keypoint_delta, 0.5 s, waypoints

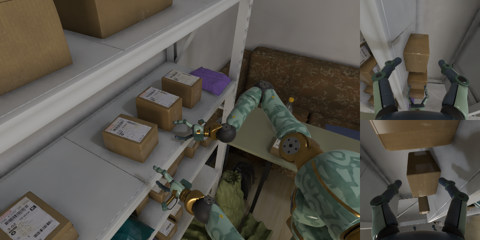R -12 582 628, -98 9 18, 8 100 -4, 55, tips 0 -33 96, 0 33 97. L -65 581 430, -77 5 64, -5 -100 2, 55, tips 0 33 96, 0 -33 97. Camera 640, 0 65 76, 100 0 0

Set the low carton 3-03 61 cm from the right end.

R501499499500496500501504499t500500500i500500500 L500499499501495500501504499t500500500i500500500
